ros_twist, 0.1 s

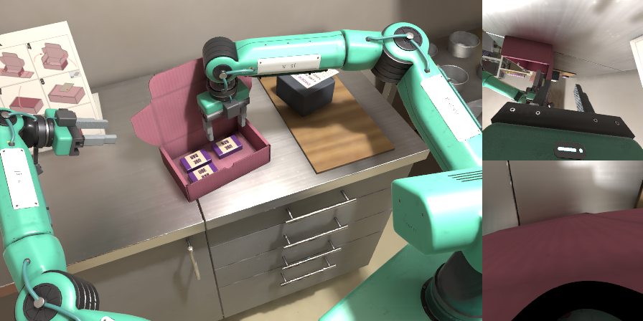R 649 -31 83, 5 -1 -100, -11 -99 1, 78. L 768 216 134, -7 -86 -50, 100 -8 0, 48. Base. Camera 48 333 786, 54 -36 -76, -60 -80 -4

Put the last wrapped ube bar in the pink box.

right_twist: {linear: {x: -0.070, y: -0.224, z: 0.086}, angular: {x: 0.01, y: 0.06, z: -0.25}}
right_gripper: {position: 0.078}
left_twist: {linear: {x: 0.000, y: 0.000, z: 0.000}, angular: {x: 0.00, y: 0.00, z: 0.00}}
left_gripper: {position: 0.048}
cmd_vel: {linear: {x: 0.000, y: 0.000}, angular: {z: 0.00}}
